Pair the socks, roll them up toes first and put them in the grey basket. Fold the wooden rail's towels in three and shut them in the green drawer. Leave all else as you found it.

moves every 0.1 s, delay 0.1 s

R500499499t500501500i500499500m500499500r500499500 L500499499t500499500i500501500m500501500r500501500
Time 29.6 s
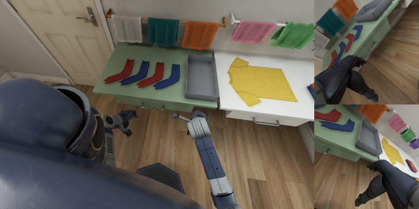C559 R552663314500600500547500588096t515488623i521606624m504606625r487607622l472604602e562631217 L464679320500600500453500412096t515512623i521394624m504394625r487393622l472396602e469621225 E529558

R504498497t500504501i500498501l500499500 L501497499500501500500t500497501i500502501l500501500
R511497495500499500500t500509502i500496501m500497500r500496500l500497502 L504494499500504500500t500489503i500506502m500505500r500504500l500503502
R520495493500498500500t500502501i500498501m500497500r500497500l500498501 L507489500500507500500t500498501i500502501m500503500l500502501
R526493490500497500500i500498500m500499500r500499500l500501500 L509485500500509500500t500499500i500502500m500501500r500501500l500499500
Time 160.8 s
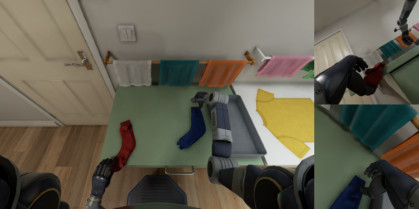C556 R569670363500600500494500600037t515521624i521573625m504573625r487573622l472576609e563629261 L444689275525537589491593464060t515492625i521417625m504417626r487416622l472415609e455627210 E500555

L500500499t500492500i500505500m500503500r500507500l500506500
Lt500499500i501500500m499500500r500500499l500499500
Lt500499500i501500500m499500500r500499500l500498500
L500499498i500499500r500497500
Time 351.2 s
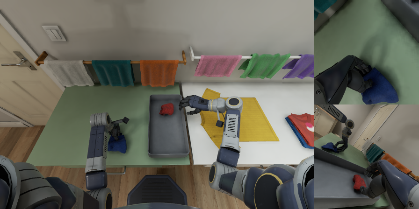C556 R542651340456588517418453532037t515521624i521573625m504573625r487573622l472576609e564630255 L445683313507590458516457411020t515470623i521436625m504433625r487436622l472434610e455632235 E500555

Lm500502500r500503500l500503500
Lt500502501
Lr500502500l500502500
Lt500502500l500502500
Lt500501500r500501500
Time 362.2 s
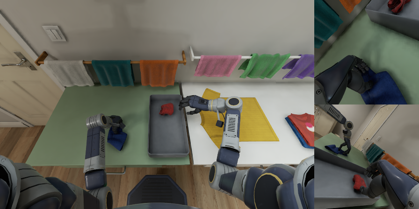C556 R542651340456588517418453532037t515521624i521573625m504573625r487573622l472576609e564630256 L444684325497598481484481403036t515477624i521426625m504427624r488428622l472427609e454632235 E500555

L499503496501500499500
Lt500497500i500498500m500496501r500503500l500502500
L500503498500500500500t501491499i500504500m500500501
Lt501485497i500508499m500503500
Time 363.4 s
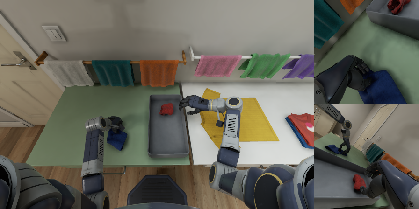C556 R542651340456588517418453532037t515521624i521573625m504573625r487573622l472576609e564630255 L444685325498599483484483403020t515468623i521432625m504432624r488435622l472433609e453632232 E500555

Lr500501500
Li500498501
Lt500502501
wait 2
L499499499m500499501r500501500l500501500
L499495500499500501500
L500490501499499502500t500502500r500499500l500499500
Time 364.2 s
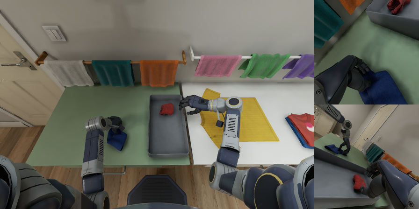C556 R542651340456588517418453532037t515521624i521573625m504573625r487573622l472576609e564630256 L444684325498599483484483403023t515470624i521432625m504432624r488435622l472433609e453632233 E500555

L501487501499499502500t500504500r500496500l500496500
L502488500499500502500t500507500i500498500m500498501r500493500l500493500
L502490500499501502500i500499500
L503494499499503504500t500506500i500497500m500496500r500494500l500494500
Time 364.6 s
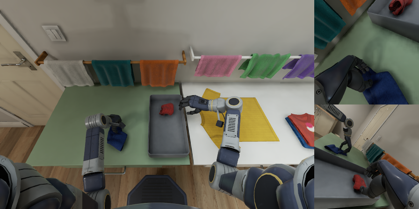C556 R542651340456588517418453532037t515521624i521573625m504573625r487573622l472576609e564630255 L444680325495598481486481403028t515474624i521430626m504431625r488432622l472430609e454632234 E500555

L505498497498505505500t500503500i500498500m500498500r500497500l500497500
L508500494497506506500t500505500i500496500m500496500r500496500l500496500
L510500492498506506500t500502500i500498500m500498500r500498500l500498500
L512500490498506506500t500504500i500496500m500496500r500496500l500496500
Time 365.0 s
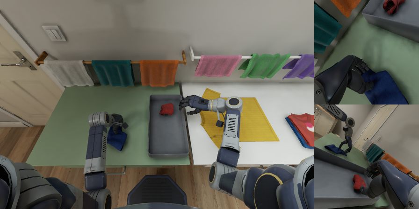C556 R542651340456588517418453532037t515521624i521573625m504573625r487573622l472576609e564630255 L446678324487597479481477405037t515479624i521427626m504427625r488426622l472424609e454632234 E500555

L512499489498506505500m500498500r500498500l500498500
L511499491498505504500t500504500i500497500m500497500r500497500l500497500
L508500493498503503500t500502500
L505500495499502502500
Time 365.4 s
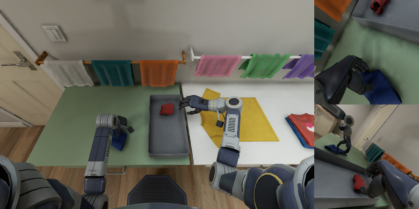C556 R542651340456588517418453532037t515521624i521573625m504573625r487573622l472576609e564630255 L451678320476595477474472408046t515484624i521423626m504423626r488422622l472420609e451632232 E500555

hold
hold
hold
L499502498t500502500i500498500m500499500r500499500l501499500
L499505497499501500500t500504500i500496500m500497500r500496500l501497500
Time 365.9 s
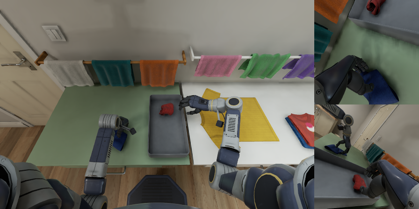C556 R542651340456588517418453532037t515521624i521573625m504573625r487573622l472576609e564630255 L452678319475594477474471408047t515484624i521422626m504422625r488422622l472420609e451632231 E500555

L498507496498503501500m500497500r500497500l500497500
L498507496498503501500t500501500i500499500m500499500r500499500l500499500
L498506495498502501500i500501500r500501500l500501500
L498503495t500496500i500504500m500503500r500503500l500503500
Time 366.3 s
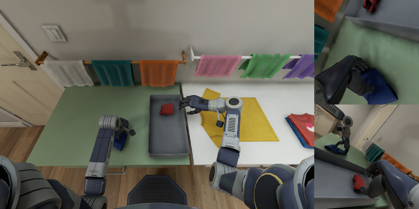C556 R542651340456588517418453532037t515521624i521573625m504573625r487573622l472576609e564630255 L451682317473593475471468410053t515487624i521419626m504419626r488419622l472417609e451632231 E500555

L498501496t501494500i500503500m500502500r500503500
L499501496t500497500i500503500m500503500r500503500
L499501496t500496500i500503500r500507500l500506500
L499500497500500500500t501488498i500508499m500505499l500507500
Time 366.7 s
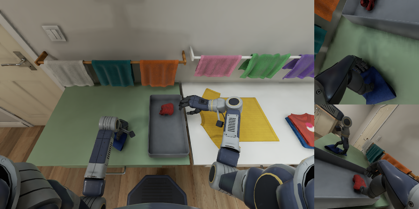C556 R542651340456588517418453532037t515521624i521573625m504573625r487573622l472576609e564630255 L450682316473593475471467410046t515483624i521422626m504422626r488422622l472420609e450632230 E500555

L499500497t502479496i500512498m500507499r500506500l500506500
L499500497499500500500t502478494i500512497m500508498r500504500l500505500
L499500496t501484496i500510498m500507499r500505500l500505500
L498500496499500501500t500491498i500507499m500506499r500506500l500506500
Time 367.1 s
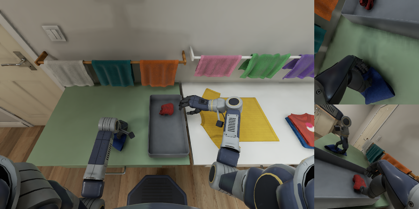C556 R542651340456588517418453532037t515521624i521573625m504573625r487573622l472576609e564630255 L450683315473593474471466411013t517461620i521436623m504430624r488430622l472428610e449632229 E500555

L499500497498500501500i500505499m500505499r500506500l500505500
L499500497496499501500t500495499i500506499m500505500r500505500l500505500
L499500497496499502500m500504500r500504500l500504500
L499500497496499502500t500494498i500506499m500504500r500504500l500504500
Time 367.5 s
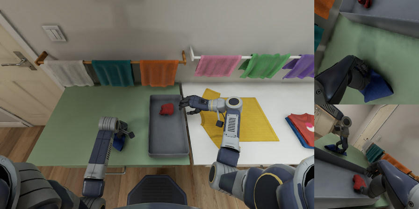C556 R542651340456588517418453532037t515521624i521573625m504573625r487573622l472576609e564630255 L449683314472591471472463412005t517458620i521439623m504436623r488436622l472434610e450632230 E500555

L499500497496499502500t500493497i500507498m500504499l500503500
L499500497496499502500t500492497i500508498m500504499r500503500l500503500
L499500498496499501500t500491497
L499500499496500501500i499508498m500504500r500502500l500502500
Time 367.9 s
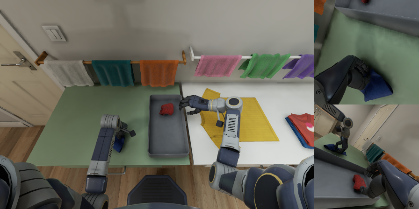C556 R542651340456588517418453532037t515521624i521573625m504573625r487573622l472576609e564630255 L449683313469588465474457414002t517457620i521440624m504439623r488440622l472438610e452632232 E500555

L500500499497500502500t500490496i499509497r500502500
L500501498498499501500t500489496i499510497m500504499r500502500l501502500
L500501499498500501500m500504499r500502500l501502500
L499500499498500501500i500510497r500502500
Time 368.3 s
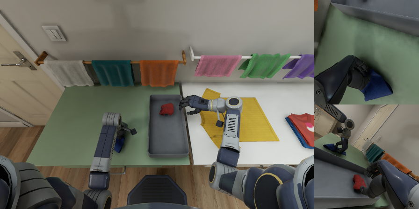C556 R542651340456588517418453532037t515521624i521573625m504573625r487573622l472576609e564630255 L449683312468586460476452416001t517457621i521441624m504441624r488443622l472441610e454632235 E500555

L500500499498500501500t501488495i500511497m500505499l500502500
hold
L500500499499500500500t500487495i499511496r500501500
Lt500486495i499512496m500505498r500502500l500501500
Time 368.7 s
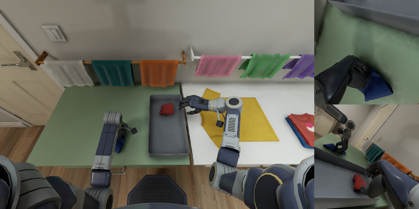C556 R542651340456588517418453532037t515521624i521573625m504573625r487573622l472576609e564630255 L449683312467584458476449417001t517458622i521442625m504442625r488445622l473443610e455632237 E500555

Ll500502500
Lt501485494m501505498
Li499513496m501506498r500501500
Lr500501500
Ll500501500
Lt501484493i500513495m500506497r500501500
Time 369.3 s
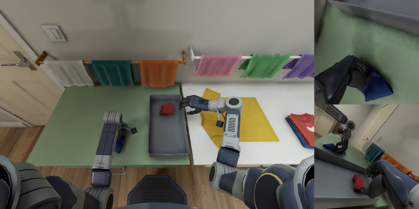C556 R542651340456588517418453532037t515521624i521573625m504573625r487573622l472576609e564630255 L449683312467584457476449417000t517458622i521442626m504443625r488448622l472446610e455632237 E500555

Li500514495r500501500l500501500
hold
Lr500501500
Lt500483493
Ll500501500
L500499499
L500497499m501507498
L499496498501501498500
L498494496501502497500r500501500
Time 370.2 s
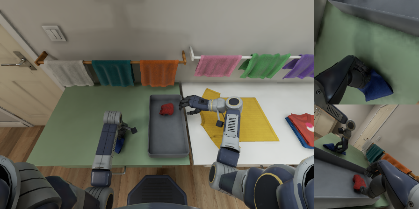C556 R542651340456588517418453532037t515521624i521573625m504573625r487573622l472576609e564630255 L449682312468585458475450417000t517458623i521442626m504444625r488449622l472447610e455632236 E500555

L497493495501502497500t500482493
L497494494501503496500i499514495
L497496493500503496500
L497498492500504497500t500482492i499515494r500501500l500501500
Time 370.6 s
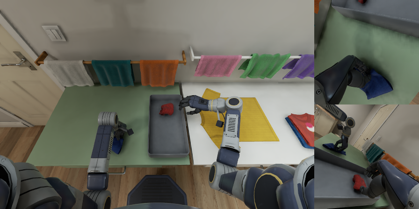C556 R542651340456588517418453532037t515521624i521573625m504573625r487573622l472576609e564630255 L448680310471587460469452418000t517458623i521442626m505444626r488450622l472447610e453632234 E500555

L496499492500505497500i499516494m500508497
L496499491499505497500
L496500490499504497500
L496500491500504497500t500481492l500501500
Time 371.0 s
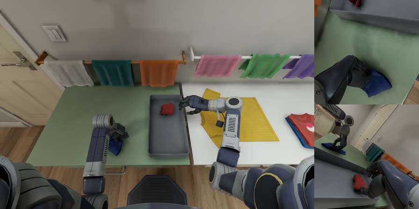C556 R542651340456588517418453532037t515521624i521573625m504573625r487573622l472576609e564630255 L446680306472588462461453421000t518458623i521442626m504444626r488450622l472448610e451632231 E500555

L496501492499505498500
L497503493499505498500
L498504493499504498500m500508496r500501500
L498504494499503499500
